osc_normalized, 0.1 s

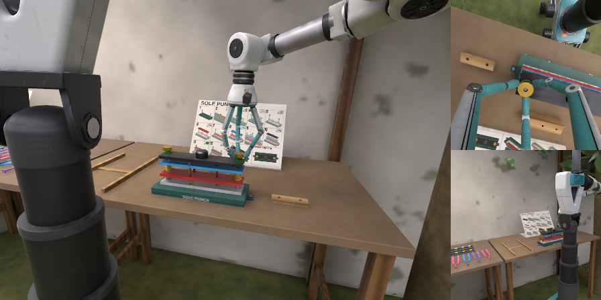R 310 -324 146, 0 0 -100, 44 90 0, 28, tips 0 -21 200, 17 11 200, -18 10 200. Base. Camera -338 -275 351, 96 -1 -29, 0 -100 4

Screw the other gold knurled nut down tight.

[0.005, -0.004, -0.003, -0.010, -0.007, 0.111, 0.65, 0.000, -0.015, 0.001, 0.009, 0.003, -0.004, 0.000, 0.000, 0.000, 0.000, 0.000, 0.000]
